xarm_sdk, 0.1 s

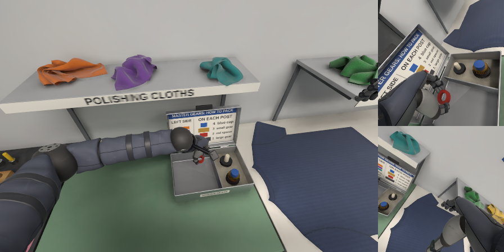R 428 -435 448, 0 0 -100, 100 0 0, 96, tips 15 -12 123, 21 106 124, 4 106 125, -13 107 122, -28 104 102. L 538 -44 125, -1 0 -100, -85 53 0, 30, tips 16 -23 124, 24 -68 125, 6 -68 125, -10 -43 56, -22 -42 51. Head 0 43. Camera 133 0 677, 73 0 -68, 0 -100 0
right.set_servo_cartesian([428.1, -435.4, 448.3, -180.0, 0.0, 89.9])
right.set_gripper_position(850)
right.move_thumb(14.9, -12.0, 123.1)
right.move_index(21.1, 105.6, 124.2)
right.move_middle(3.9, 106.3, 125.3)
right.move_ring(-12.5, 106.7, 121.6)
right.move_little(-28.2, 104.4, 102.2)
left.set_servo_cartesian([538.3, -43.8, 125.3, 179.8, -0.3, -121.9])
left.set_gripper_position(266)
left.move_thumb(15.8, -23.1, 124.3)
left.move_index(24.1, -67.9, 125.4)
left.move_middle(5.6, -68.4, 125.1)
left.move_ring(-10.3, -43.0, 56.1)
left.move_little(-22.2, -41.6, 50.5)
head.move(0.0, 43.0)

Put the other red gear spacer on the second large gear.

right.set_servo_cartesian([428.2, -435.4, 448.2, -180.0, 0.0, 90.0])
left.set_servo_cartesian([554.7, -83.1, 124.6, 180.2, 0.0, -124.1])
left.set_gripper_position(137)
left.move_thumb(17.2, -38.2, 121.2)
left.move_index(22.7, -59.4, 123.4)
left.move_middle(6.4, -62.1, 123.1)
left.move_ring(-10.4, -43.2, 56.1)
left.move_little(-21.9, -41.6, 50.4)
